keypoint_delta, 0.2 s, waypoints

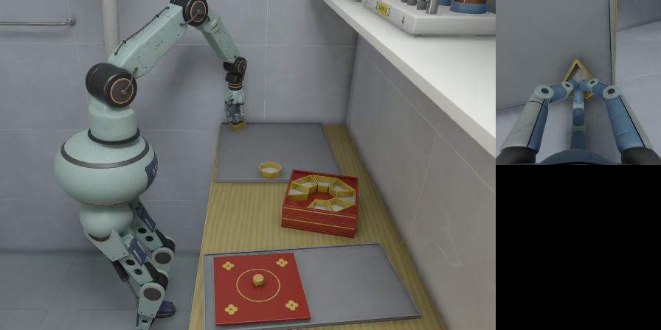R -48 724 1669, 0 100 6, -72 -4 69, 3, tips 0 -9 147, 8 5 147, -8 5 147. Base. Camera 773, 0 50 87, 100 -1 0

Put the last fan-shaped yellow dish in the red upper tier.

R499512494504499498497499504t500499500i500500500m499500500 B500500500
